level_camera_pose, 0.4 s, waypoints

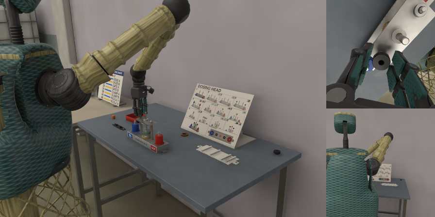R -146 497 1533, 0 100 0, -53 0 -85, 38. Base. Camera 668, -1 30 95, 100 4 0
R464624633500600500447500415038 B500500500

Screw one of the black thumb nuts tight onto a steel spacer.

R463624634500600499457500410038
